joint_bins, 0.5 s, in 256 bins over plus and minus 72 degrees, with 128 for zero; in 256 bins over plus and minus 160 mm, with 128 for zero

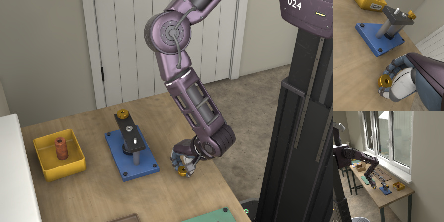R joints 64 9 -140 84 -113 75 11, 332 -137 18, 0 0 -100, -6 -100 0, 22, tips 13 22 104, 20 56 105, 5 57 105, -9 34 53, -18 33 48. Torso joints 872. Base. Camera 929 442 939, -51 -55 -65, -73 68 0

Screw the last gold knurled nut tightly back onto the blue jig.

158 134 119 173 121 134 130 21 128 128 128 128 127 128 128 127 128 128 128 125 128 128 125 127 128 128 128
